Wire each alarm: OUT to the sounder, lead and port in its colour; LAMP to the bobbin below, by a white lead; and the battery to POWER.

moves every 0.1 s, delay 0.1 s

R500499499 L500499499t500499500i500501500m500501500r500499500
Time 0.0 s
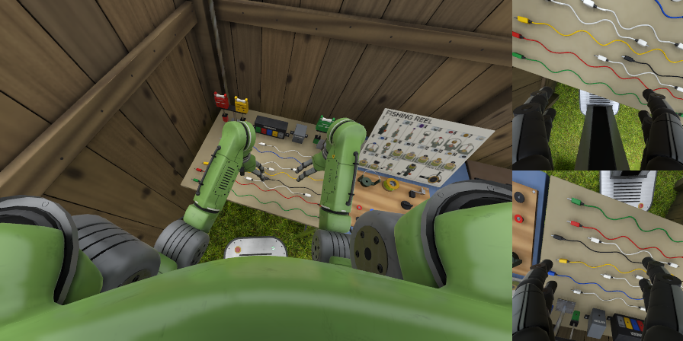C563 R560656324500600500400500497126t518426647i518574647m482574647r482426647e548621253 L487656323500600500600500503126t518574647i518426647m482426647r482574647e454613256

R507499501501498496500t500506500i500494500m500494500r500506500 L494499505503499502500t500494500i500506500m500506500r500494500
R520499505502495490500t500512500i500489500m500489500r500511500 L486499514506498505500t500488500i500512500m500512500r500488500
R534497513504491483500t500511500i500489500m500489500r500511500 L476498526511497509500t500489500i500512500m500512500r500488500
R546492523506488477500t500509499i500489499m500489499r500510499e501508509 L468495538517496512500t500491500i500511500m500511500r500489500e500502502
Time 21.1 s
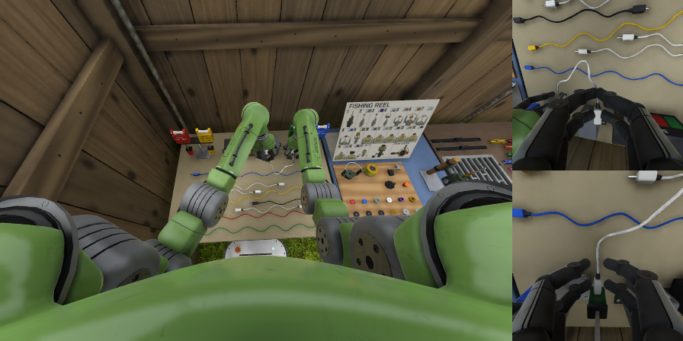C563 R546687367500600501400500490022t519481647i518519647m482518647r482482647e547628289 L511664351521598501402521497000t518503646i518494646m482490645r482512645e465610280

R503486494i500498500m500499500r500501500
R507483491t500499500i500499500m500501500r500499500 L501498499
R515485487500501500500m500501500r500499500 L508494501500501499500
R523488484500502500500i500501500 L517489504500501498500
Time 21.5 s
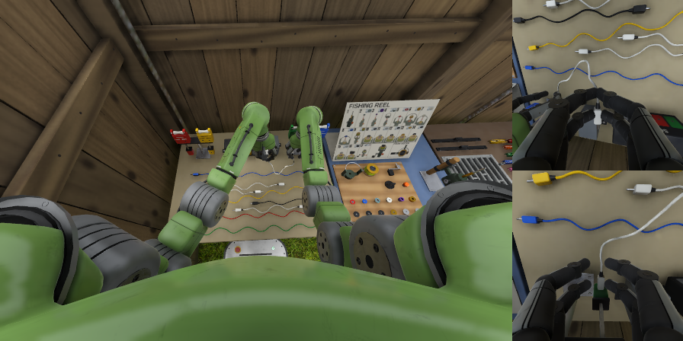C563 R550681364500600501400500491021t519481647i518518647m482519647r482481647e548628286 L513663351521598501402521497000t518503646i518494646m482490645r482512645e466609281

R530491481499502500500 L528483507500500497500
R535493478499502500500 L537482509500500497500
R536495478500502500500 L543488509500501496500
R533496479500502500500 L545496508501501495500
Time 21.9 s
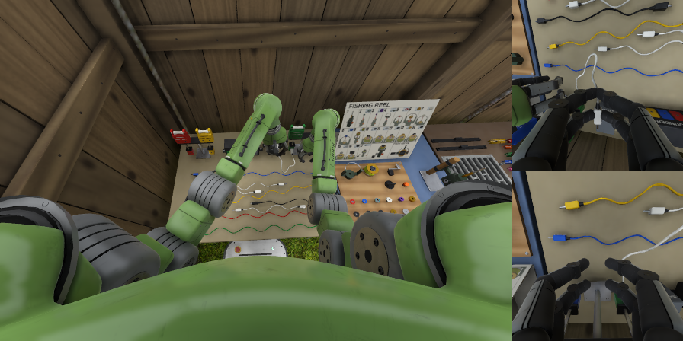C563 R564678355499600501400499494022t519481647i518519647m482519647r482481647e552630279 L528657355526597500403526498000t518503646i518494646m482490645r482512645e473604288

R526496483499502499500 L538504507501500496500
R518496488 L530509507501500496500
R509498493 L518509508
R502499497500501500500 L507507509
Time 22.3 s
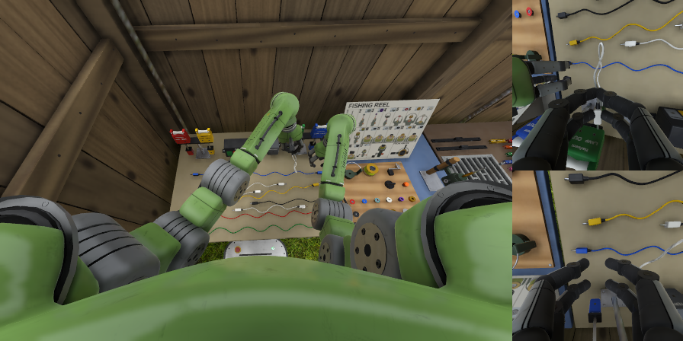C563 R572677350500600500400500496022t519481647i518519647m482519647r482481647e554630276 L541660359530595500405530498000t518503646i518494646m482490645r482512645e480601293

L501504506500500499500
hold
hold
hold
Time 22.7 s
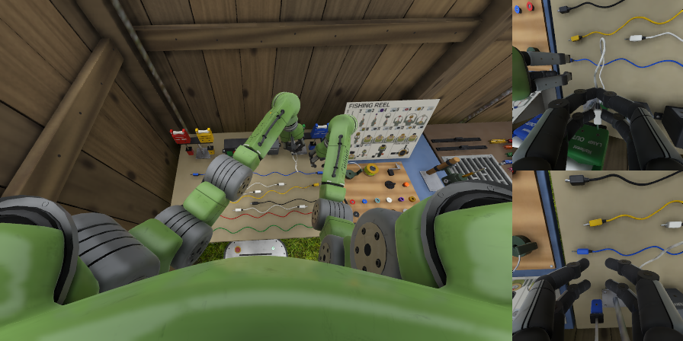C563 R573677350500600500400500497022t519481647i518519647m482519647r482481647e554630276 L542661360531595500405531498000t518503646i518494646m482490645r482512645e481601295

hold
hold
R499498499
hold
hold
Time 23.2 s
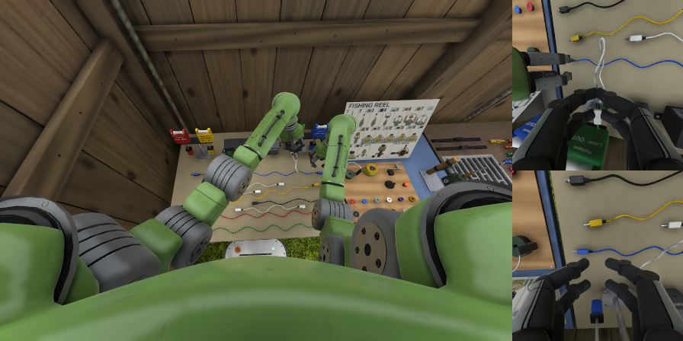C563 R573677350500600500400500497022t519481647i518519647m482519647r482481647e554630276 L542661360531595500405531498000t518503646i518494646m482490645r482512645e481601295

hold
L499499500
L499499502
L499499504
R499499499 L499500504499500500500
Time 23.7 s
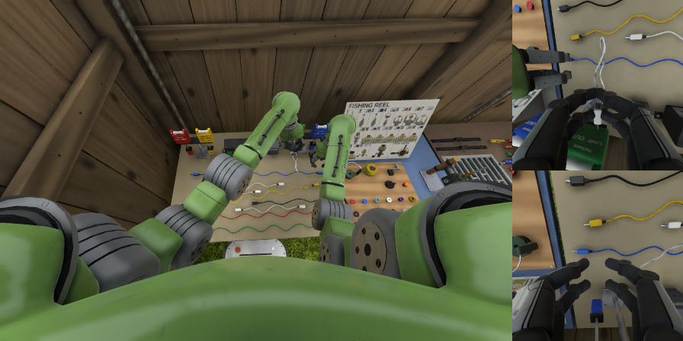C563 R573677350500600500400500497022t519481647i518519647m482519647r482481647e554630276 L542661362531595500405531498000t518503646i518494646m482490645r482512645e481600296

L499499504
L498499504
L498499503
L499499502
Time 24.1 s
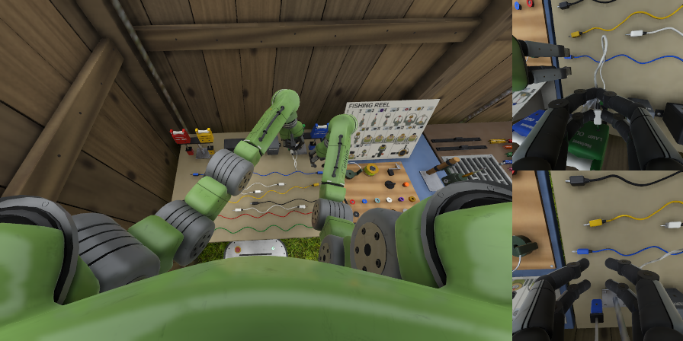C563 R573677349500600500400500497022t519481647i518519647m482519647r482481647e554630276 L542662363531595499405531498000t518503646i518494646m482490645r482512645e482599298

L499498503
L499499504
L499500505
L499499506
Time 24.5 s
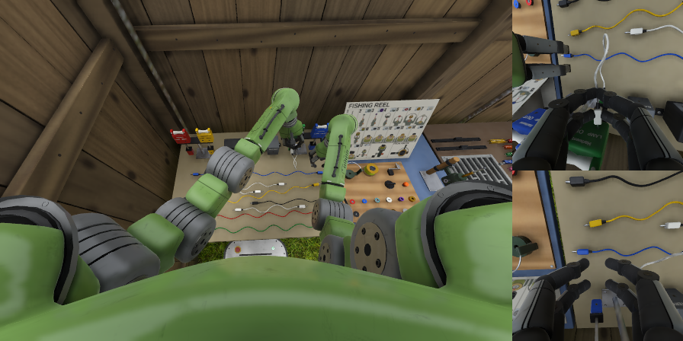C563 R573677350500600500400500497022t519481647i518519647m482519647r482481647e554630276 L542662366530595499405530498000t518503646i518494646m482490645r482512645e482598300

L498498506
L498497507
L498497508
L498497509
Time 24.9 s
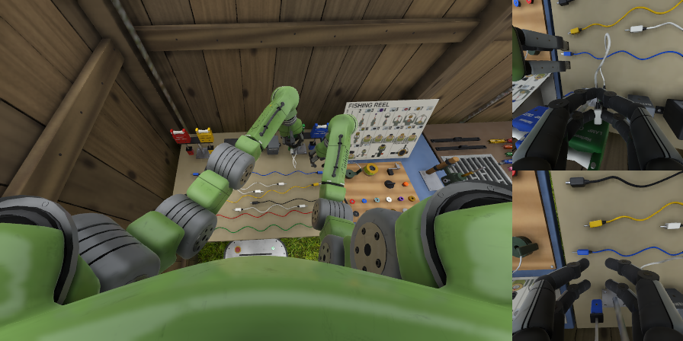C563 R573677350500600500400500497022t519481647i518519647m482519647r482481647e554630277 L542661368530595499405530498000t518503646i518494646m482490645r482512645e483596303

L498497509
L497496509
L497496510
hold
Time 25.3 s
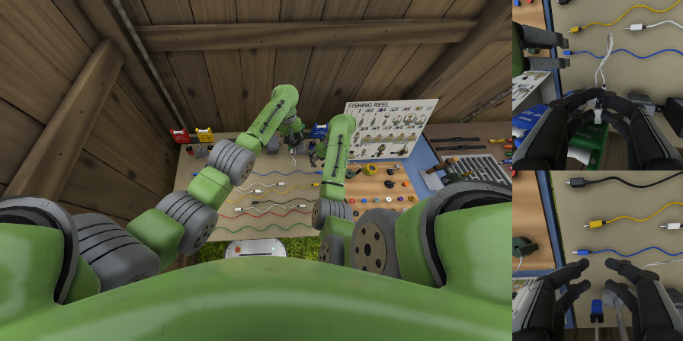C563 R573677351500600501400500497022t519481647i518519647m482519647r482481647e554630278 L541661369530595498405530498000t519503646i518494646m482490645r482512645e483595305

L498497509
L498498507
L498498505
L499499503
